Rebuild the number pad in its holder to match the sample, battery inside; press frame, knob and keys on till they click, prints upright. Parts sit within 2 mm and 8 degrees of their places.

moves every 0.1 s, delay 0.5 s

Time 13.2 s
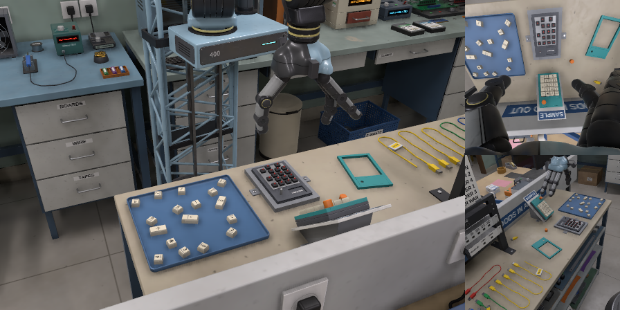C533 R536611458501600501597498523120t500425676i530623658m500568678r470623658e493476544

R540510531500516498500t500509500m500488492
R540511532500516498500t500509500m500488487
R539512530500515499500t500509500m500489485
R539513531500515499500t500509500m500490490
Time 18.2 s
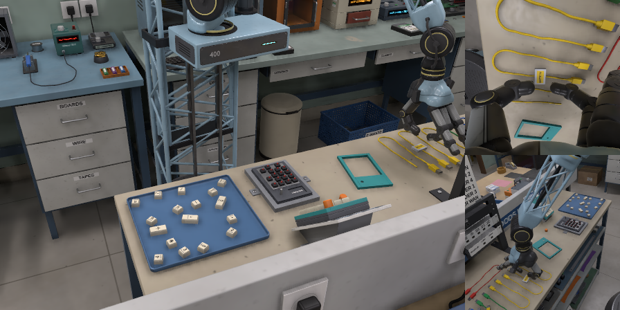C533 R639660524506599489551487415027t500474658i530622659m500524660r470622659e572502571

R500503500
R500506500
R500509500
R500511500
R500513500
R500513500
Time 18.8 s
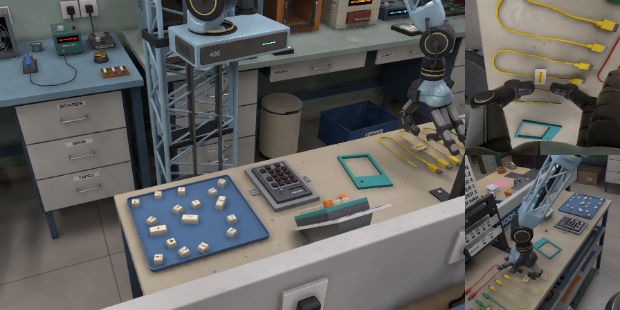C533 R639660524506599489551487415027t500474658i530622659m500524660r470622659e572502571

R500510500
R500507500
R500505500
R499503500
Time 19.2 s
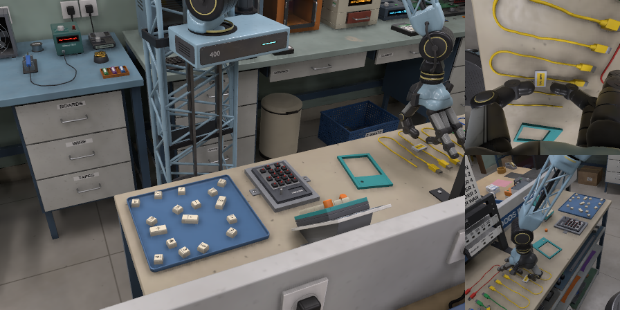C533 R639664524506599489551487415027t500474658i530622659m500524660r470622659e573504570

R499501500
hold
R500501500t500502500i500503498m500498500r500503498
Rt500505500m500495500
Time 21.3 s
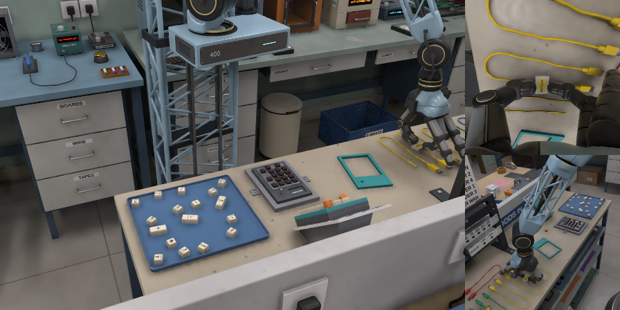C533 R639667524506599490551488415018t500477657i530618663m500519660r470618663e575506568

R467492480501472500500
R466493479500472500500
R467494480500472500500
R467495480500472500500
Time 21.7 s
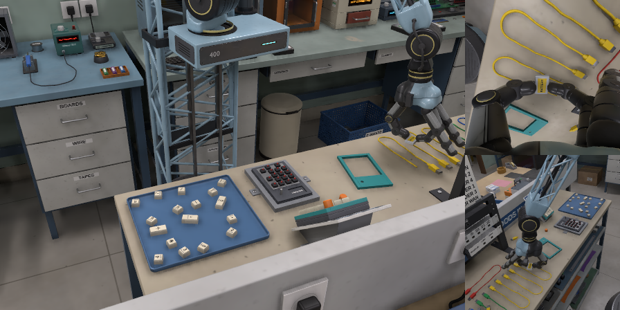C533 R627658517510599492577487438018t500477657i530617664m500519660r470617664e562498560

R467496480501472500500
R466496479501471501500
R466497479501471501500
R465497479500470500500
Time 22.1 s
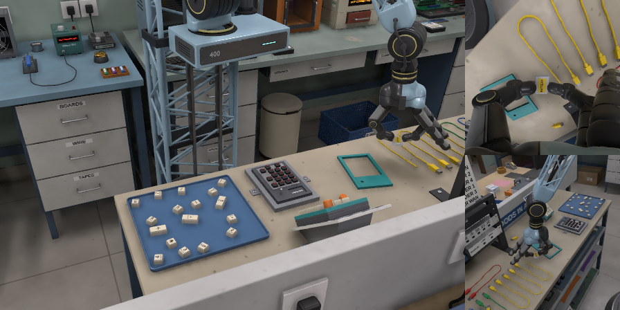C533 R614655509512599496596487474018t500477657i530616664m500519660r470616664e546493547

R464498479500469500500
R462499478500467500500
R460500476501465500500
R458500474501463500500
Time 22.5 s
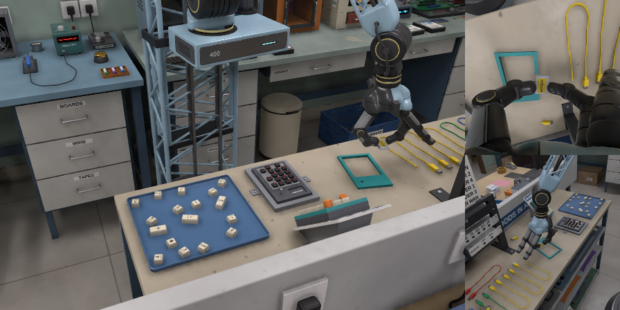C533 R600653501512599502598488515018t500477657i530616664m500519660r470616664e529493534

R456500473500461500500
R455501472500460500500
R453502472500459501500
R451504471500458501500
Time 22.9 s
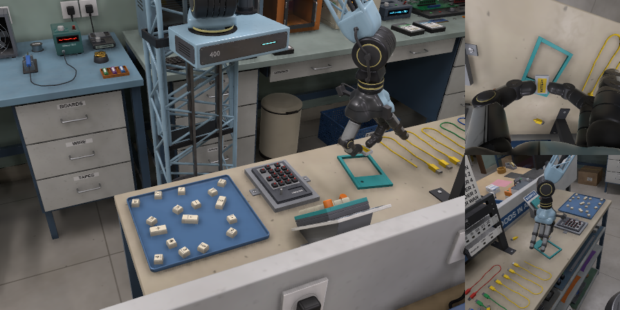C533 R585652493510599506581488557018t500477657i530616664m500519660r470616664e512495524

R452506471500457500500
R453508472500458500500
R460510476500465500500
R473512484500476501500
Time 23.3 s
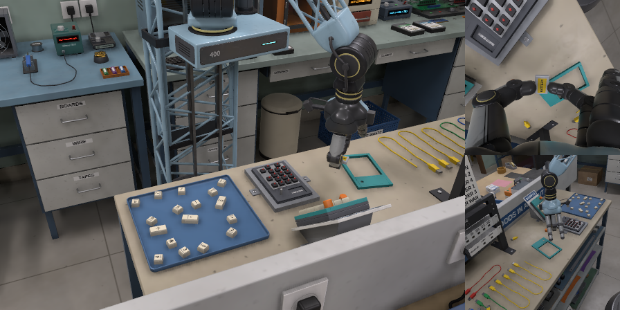C533 R566652482505599511538488592018t500477657i530616664m500519660r470616664e492501515

R486510492499487501500
R495505497499495501500
hold
hold
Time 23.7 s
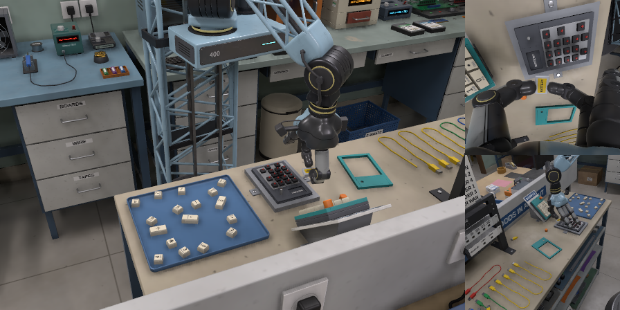C533 R544655469498599512474488596018t500477657i530616664m500519660r470616664e472510508

hold
hold
hold
hold
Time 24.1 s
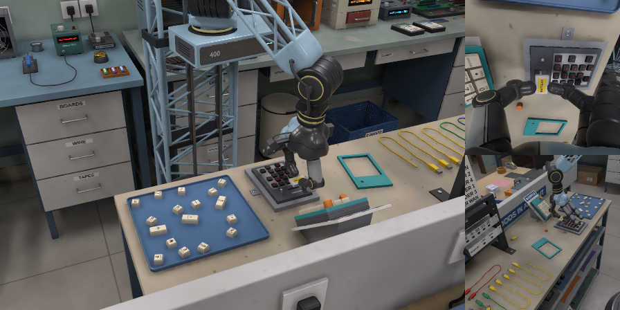C533 R540658467495599511462488592018t500477657i530616664m500519660r470616664e470513506

R500502500
R500505500
R500508500501499500500
R500509501
R500510501501500500500
R500509500t500501500i500502498r500502498
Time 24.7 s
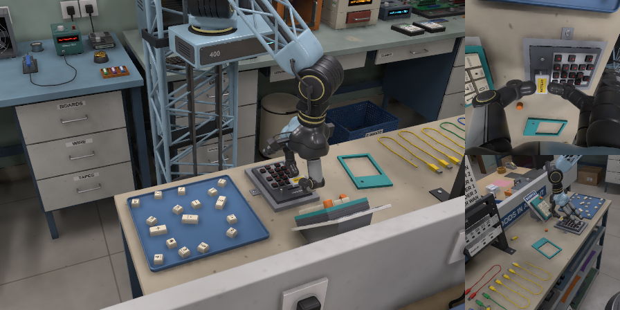C533 R541658467495599511463488592018t500477657i530616664m500519660r470616664e470513506

R500507499i500501499m500499500r500501499
R499505500t500499500i500501500m500501500r500501500
R499503500
Rt500498500m500502500
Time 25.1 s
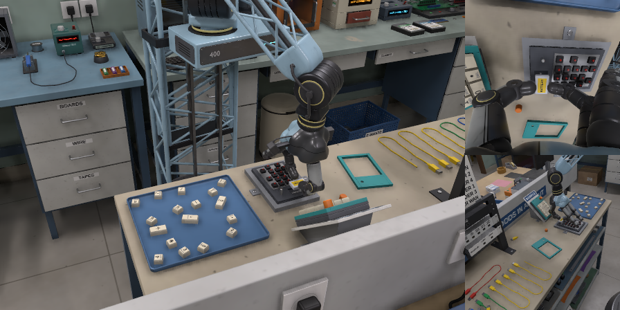C533 R540661467495599512462487592018t500477657i530616664m500519660r470616664e471515505

Rt500498500i500505496m500503500r500505496
Rt500499500i500506495m500503500r500506495
Ri500507495r500507495
Ri500505496r500505496
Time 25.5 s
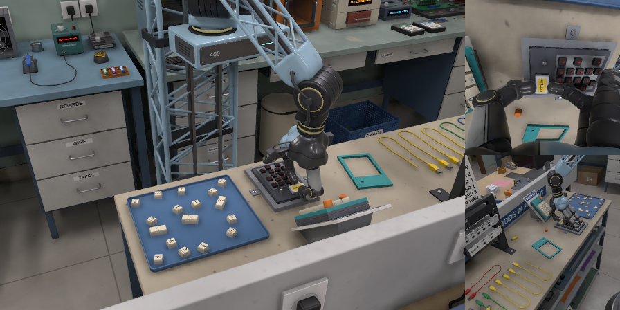C533 R540664467495599513462486592019t500477658i530615665m500519660r470615665e471517504

hold
Ri500501499r500501499
R501499501t500499500m500502500
R503492501t500495500m500505500
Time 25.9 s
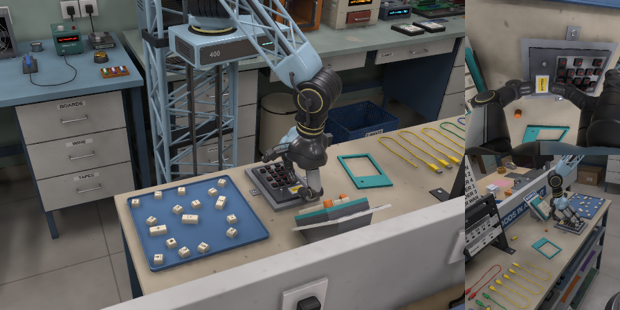C533 R540664467495599513462486592023t500475658i530619662m500521660r470619662e471517504

R509485503500501500500t500492500m500508500
R525478507499503500500t500491501m500509500
R542476511498505500500
R555481515498507499500t500496500
R559488516497508499500m500501500
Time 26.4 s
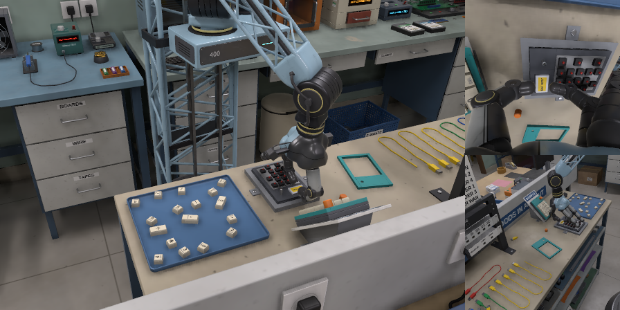C533 R541663467495599513462486592026t500474657i530624658m500524660r470624658e471516504

R561495516497508499500
R562500517497508499500i500501499e543504500
R559507517498507499500
R553513514498506499500
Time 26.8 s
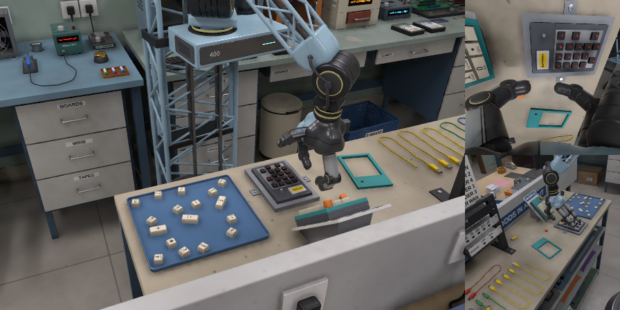C533 R553655470496599511467488594042t500466658i530624657m500532660r470624658e477512506

R537516510498505499500
R521515506
R507509502499501499500
hold
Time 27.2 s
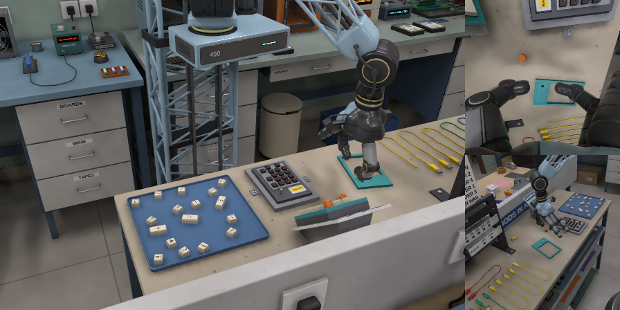C533 R578654477498600507479492597044t500465657i530624657m500533660r470624657e494511507

hold
hold
hold
hold
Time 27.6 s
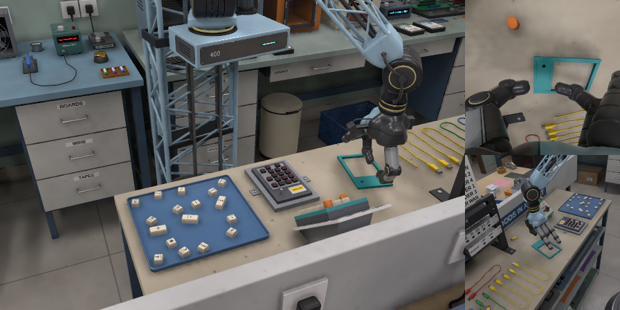C533 R592660480499600506484494599044t500465658i530625657m500533660r470624657e508516506

hold
R500503500
R500506500
R500509501
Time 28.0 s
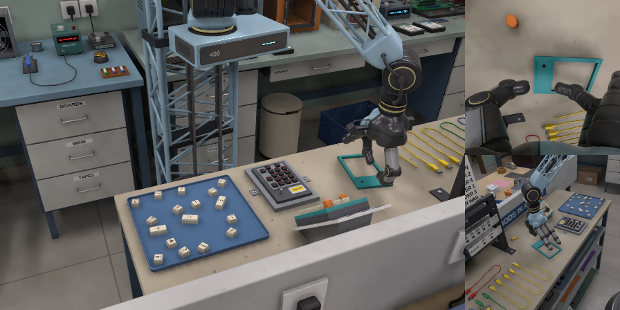C533 R592660480499600505484495599044t500465658i530625657m500533660r470624657e509516506

R499511503
R499513503500499500500
R499513502
R500510501
R500507500
R500504500
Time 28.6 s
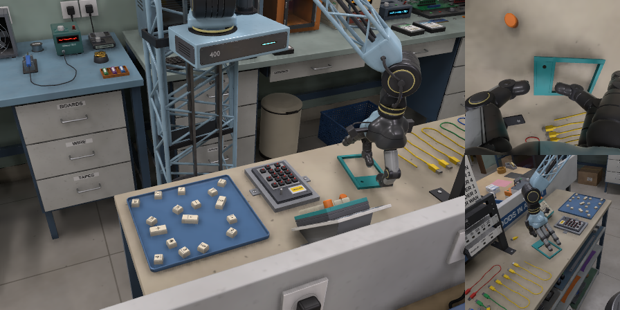C533 R592662480499600505484495599044t500465658i530625657m500533660r470624657e509517505

R500503500
hold
R500501500
Rt500503500m500498500
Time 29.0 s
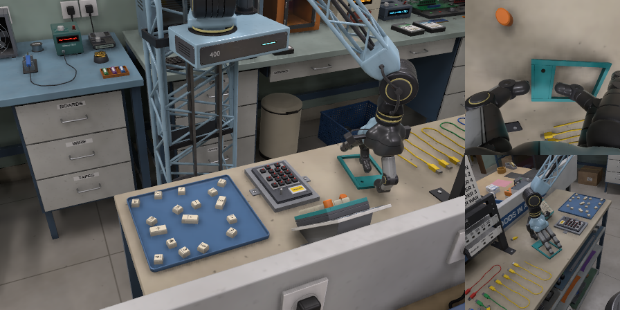C533 R592667481499600506484494598044t500465658i530625657m500533660r470624657e511520504

Rt500507500m500495500
Rm500495500
Rm500495500
Rt500499500m500499500
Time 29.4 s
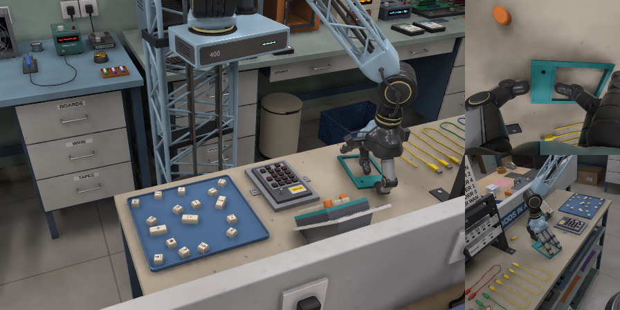C533 R592669481499600505484495598044t500465658i530625657m500533660r470624657e511521504

Rt500500499i500497503m500496498r500498502
Ri500494505r500495504
Rt500501499i500493506r500494505
hold
Ri500494504r500494504
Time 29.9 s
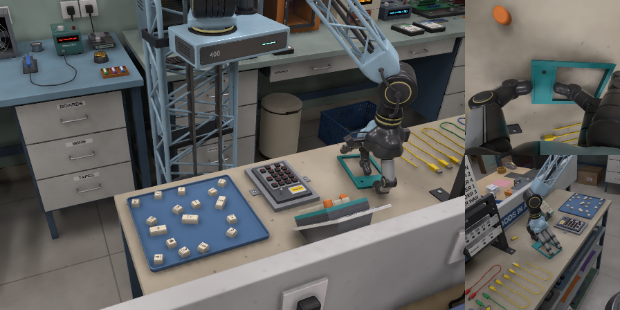C533 R592669481499600505484495598036t500470658i530625657m500529661r470624657e511521504

Ri500495504r500494504
Ri500495504r500494504
R500499500i500495503r500496503
R500498500i500498502
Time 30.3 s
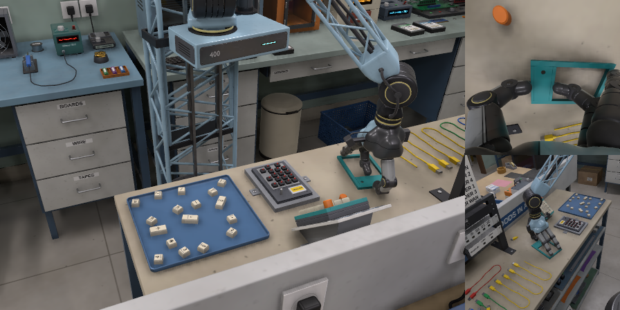C533 R592669481499600505484495598036t500469657i530619662m500529660r470619662e511521504

R500496500
R500494500i500499501
R500489500i500503498
R498482500
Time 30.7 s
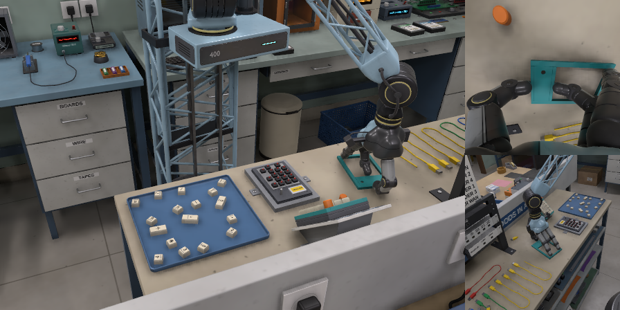C533 R592669481499600505484495598036t500469657i530614666m500529660r470613666e511521504

R490471498500499500500
R480464494500498500500
R466468490500496500500
R454477486500495500500
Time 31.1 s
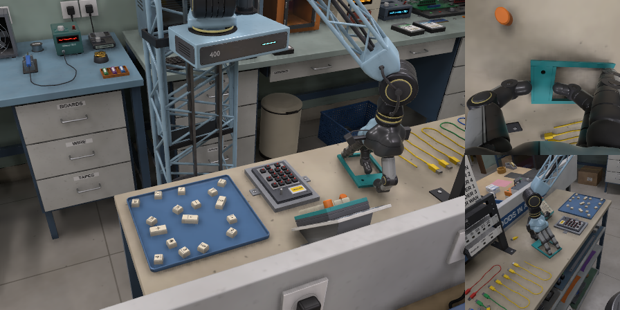C533 R592667481499600505484495598036t500469657i530612668m500529660r470611668e511520504

R448486485501494500500e455488503
R446491484501494500500e456492502
R445497484501494501500e458496502
R446501484500493501500
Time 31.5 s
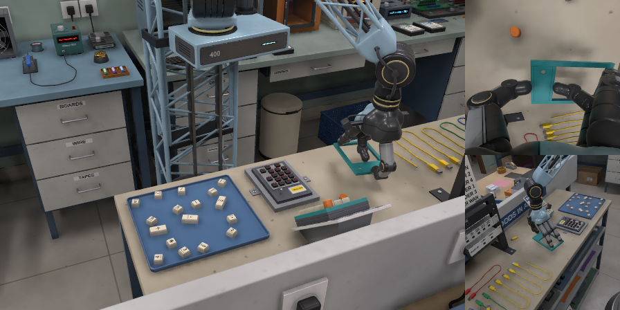C533 R586655480499600505482495598036t500469657i530615665m500529660r470611668e505513508

R447504484500494500500
R449507484500494500500
R457512487500495501500
R468514490500496501500
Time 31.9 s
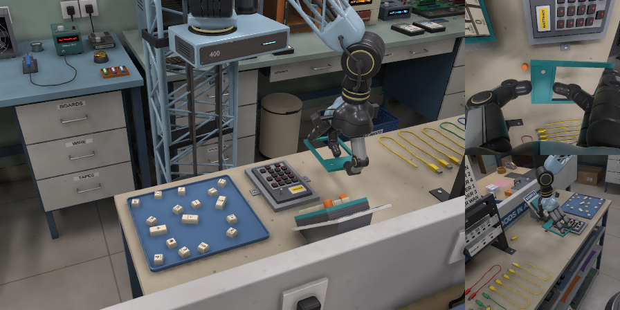C533 R565650474499600505473495596036t500469657i530615665m500529660r470611668e488506510

R482514495
R491511498
R498506500500500500500
hold
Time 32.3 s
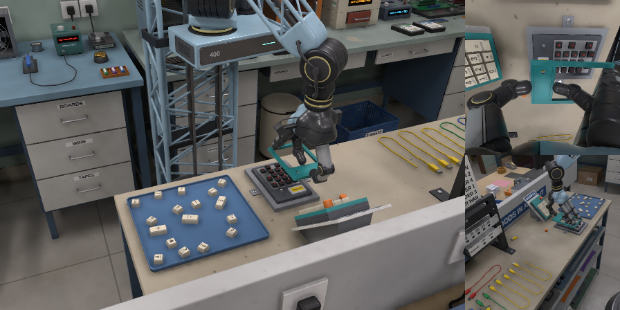C533 R543652467499600505464495593036t500469657i530615665m500529660r470611668e472506511

hold
hold
hold
hold
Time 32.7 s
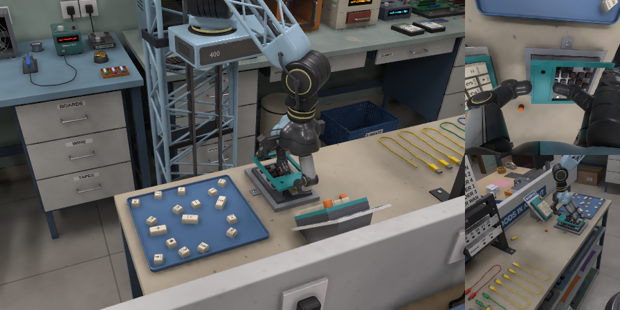C533 R536657465498600505462495592036t500469657i530615665m500529660r470611668e467508510

hold
R500501499
R500503499501500500500
R500506499
R500507500501500501500
R500507500
R500507500501500500500
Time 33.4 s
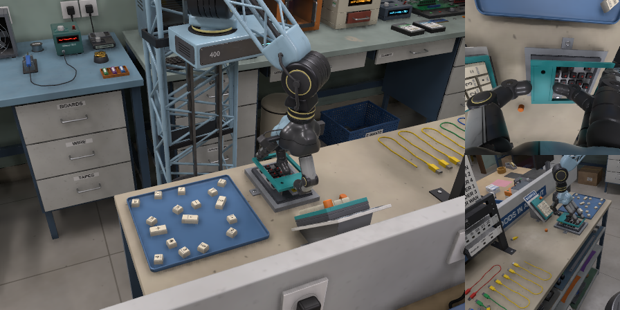C533 R536657465498600505462495592036t500469657i530615665m500529660r470611668e467509510

R500508500
R500507501
R500506501t500501500m500499500
R500504500t500499500i500501500m500501500
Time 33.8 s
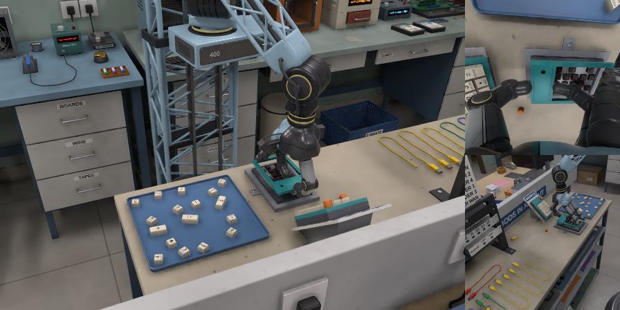C533 R536660465497600506462493592036t500469657i530615665m500529660r470611668e468510508

R500502500i500501500
Rt500498500m500502500
Rt500498500m500502500
Rt500498500i500503498m500502500r500505496
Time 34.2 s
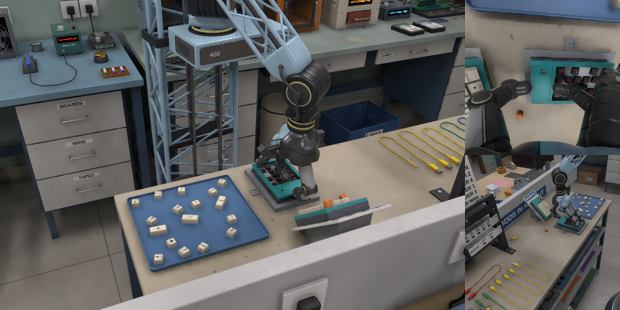C533 R536663465498600507462493592036t500469657i530615665m500529660r470611668e468513507

Ri500505496r500508494
hold
R500499500
R500495500i500503497r500504497
R500491500499500500500t500503501i500505496m500498500r500507495
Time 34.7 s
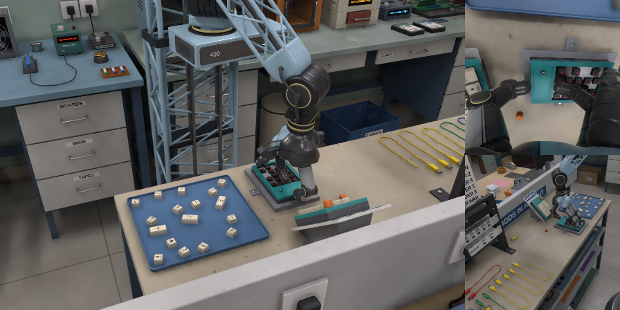C533 R536663465498600507462493592039t500467657i530616665m500530660r470611668e468513506

R500493500497500499500t500506501m500495500
R500497500495500498500t500510500m500491500
R499501500494500498500t500511500m500489500
R500501501493500498500t500499499i500502498m500499499
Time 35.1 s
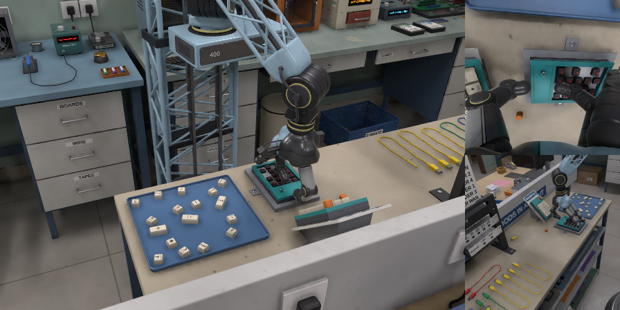C533 R536663465498600507462493592041t500467657i530621661m500531660r470619662e468513507

R500502501495500498500t500499499i500499500m500498499r500495504
R500503501t500498500i500502498m500498500r500500499
R500504500t500503500m500496500r500501499
R500504500t500505500m500496500
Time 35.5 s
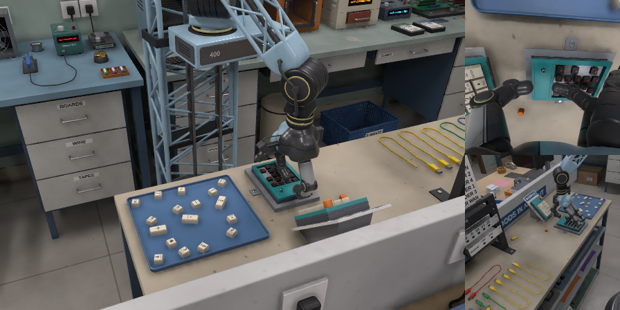C533 R536661465500600501462499592026t500474658i530623659m500524660r470624657e469509509

R500505500t500506500m500497500
R500507500
R500508500t500499500m500499500r500499501
R500510500t500500499i500499501m500497499r500494505
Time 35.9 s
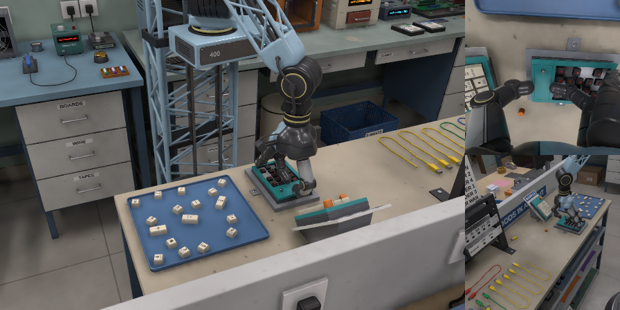C533 R536662465501600496462504592025t500474658i530620661m500522660r470622659e470507511

R500511500499500499500i500497503m500497500r500493506
R500511500i500496504r500493506
Ri500495504r500493506
hold
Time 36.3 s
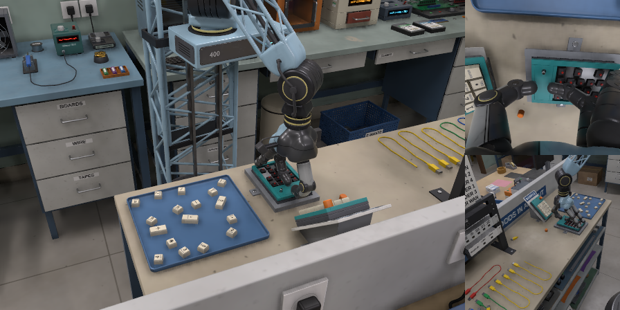C533 R537663465501600498462503592016t500479658i530623659m500519659r470625656e470508510

Ri500495504r500492506
R499510500
R499509500i500499501r500495504
R499504500t500500501m500500501r500497503
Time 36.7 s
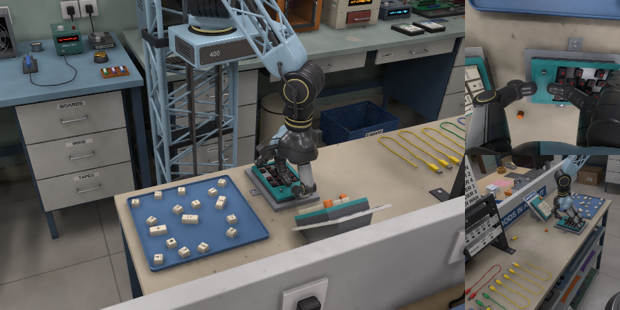C533 R537664465500600499462501592015t500478656i530623659m500517658r470623658e470510509

R500497500t500500502i500503498m500503502r500500501
R505485499i500505496m500504502r500503498
R513473499498502499500t500499501r500502498
R535472499502505501500i500502498r500503497e514496501
R557482497505507502500r500502498e530511488
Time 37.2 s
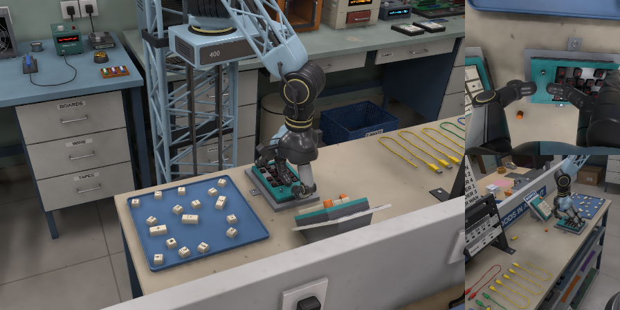C533 R537664465500600500462500592015t500478656i530621660m500516658r470622659e470510509

R568499496507508502500i500501499
R564512498506508502500
R543519499504506501500
R522519499502503500500
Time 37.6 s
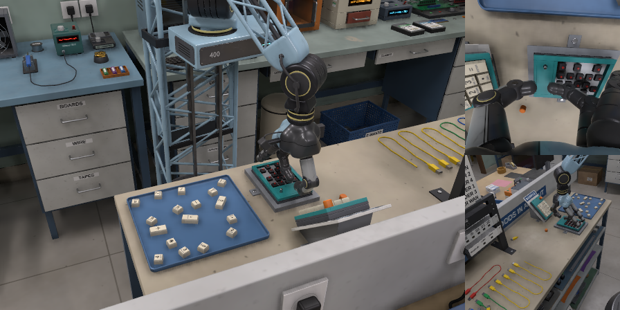C533 R540656465500600498464502593019t500478658i530625657m500520660r470623658e472506511

R506512499
hold
hold
hold
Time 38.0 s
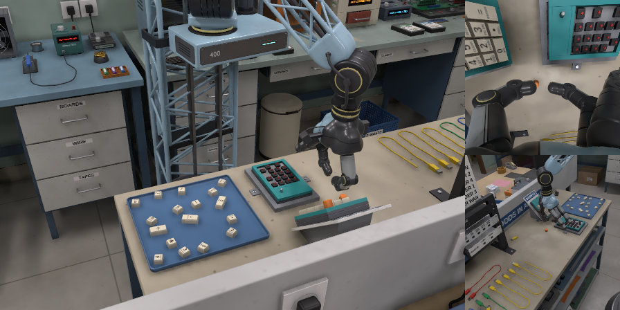C533 R563656464498600507473493596019t500477658i530623659m500520660r470625657e485514504

hold
hold
hold
R500503500
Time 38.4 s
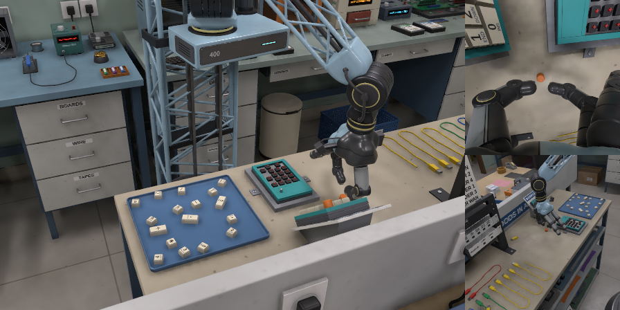C533 R569661464498600509476491597019t500477658i530623658m500520660r470625657e491520501

R500507500
R500511499
R500513498
R500512499
R500509500
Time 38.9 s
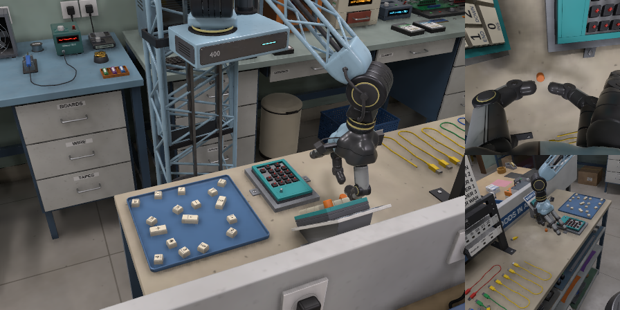C533 R569661464498600508476491597019t500477658i530623658m500520660r470625657e490519501

R500505500
R500503500
R500502500
hold
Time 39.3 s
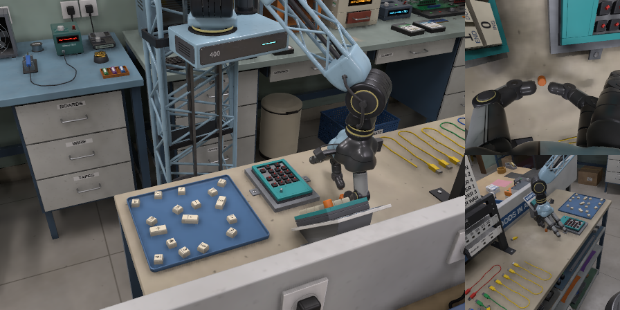C533 R569666463498600508476491597019t500477658i530623658m500520660r470625657e491522500

Rt500502500i500501499m500498500
R500500501t500505500m500495500
hold
Rt500504500m500495500
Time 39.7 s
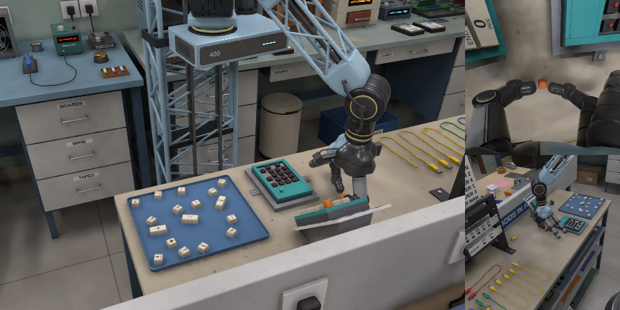C533 R569668463498600508476491597019t500477658i530623658m500520660r470625657e492524499

Rt500504500i500502498m500495500
Rt500500501m500498500
Rt500500499i500501499m500497498r500498502
R500501500i500498501r500493505
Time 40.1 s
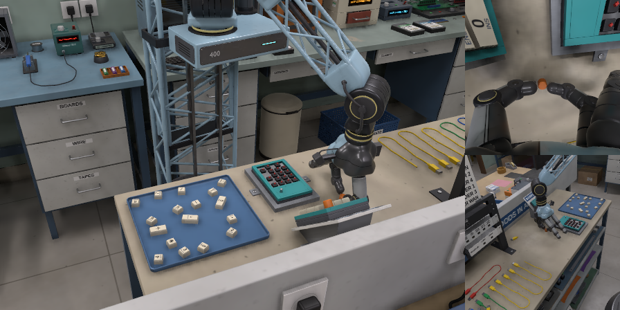C533 R569668463498600508476491597014t500479658i530623659m500517660r470625657e492524499

Rt500502499i500497502m500496498r500493506
Ri500497502r500493506
Rr500494505
hold
Ri500504497r500497502
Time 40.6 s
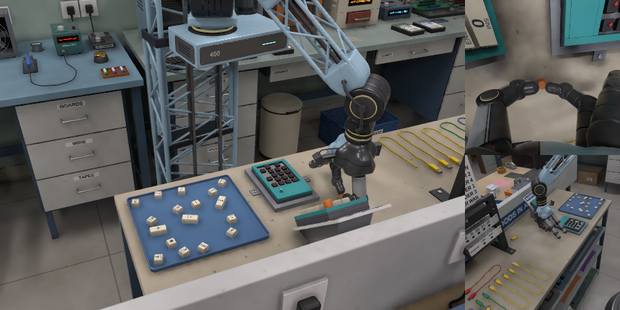C533 R569668463498600508476491597010t500481658i530622660m500515661r470625657e492523499

R500499500
R499493500r500498501
R496484502500502500500
R485474509500508500500i500502498r500497502
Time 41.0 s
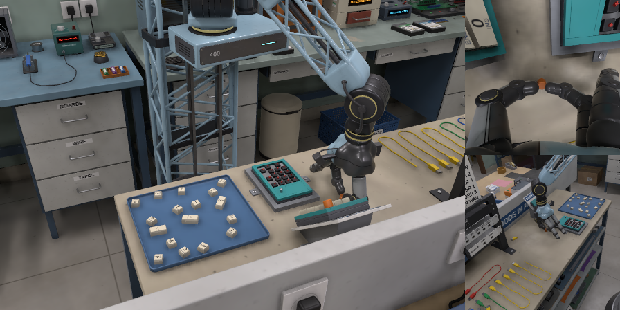C533 R569668463498600508476492597010t500481658i530613667m500515660r470616665e492523499

R472469516500516500500
R458471519500524500500
R450478518501530500500
R446486510501536500500
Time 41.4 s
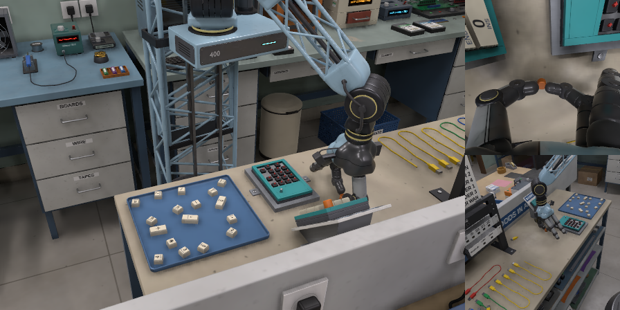C533 R569667463498600508476491597010t500481658i530614666m500514660r470613666e492523500

R447492500501539500500
R452499486501539500500
R460505477501536500500
R474510478501526501500
